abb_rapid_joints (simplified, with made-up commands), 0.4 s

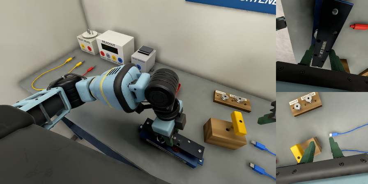R joints 144 59 -120 127 -100 73 77, 467 -282 146, 34 -6 -94, -17 -99 0, 40. L joints 86 19 -69 117 74 -92 -10, 364 -24 72, -7 -33 -94, 98 -18 -1, 43. Torso joints 429. Base. Camera 174 28 484, 61 23 -76, 36 -93 0
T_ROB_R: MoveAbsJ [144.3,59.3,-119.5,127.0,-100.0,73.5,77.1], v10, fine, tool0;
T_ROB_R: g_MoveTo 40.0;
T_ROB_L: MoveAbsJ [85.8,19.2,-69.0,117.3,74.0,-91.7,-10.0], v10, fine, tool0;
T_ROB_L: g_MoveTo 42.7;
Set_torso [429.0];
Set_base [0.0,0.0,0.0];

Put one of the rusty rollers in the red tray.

T_ROB_R: MoveAbsJ [144.6,58.8,-119.1,127.3,-99.4,74.0,78.0], v10, fine, tool0;
T_ROB_L: MoveAbsJ [86.3,19.7,-68.3,117.9,75.0,-92.2,-9.9], v10, fine, tool0;
T_ROB_L: g_MoveTo 31.0;
Set_base [-0.1,0.0,0.0];
